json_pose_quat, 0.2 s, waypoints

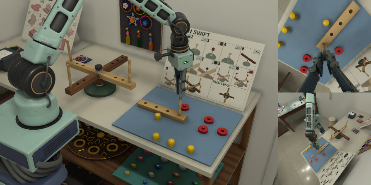R 470 -313 927, 8 -6 -99, 63 78 0, 10. Base. Camera -554 -721 1610, 73 43 -54, 50 -86 0
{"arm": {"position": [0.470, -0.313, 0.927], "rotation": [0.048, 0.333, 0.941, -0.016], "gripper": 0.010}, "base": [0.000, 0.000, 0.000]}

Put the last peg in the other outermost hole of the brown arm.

{"arm": {"position": [0.482, -0.290, 0.956], "rotation": [0.047, 0.333, 0.942, -0.016], "gripper": 0.000}}
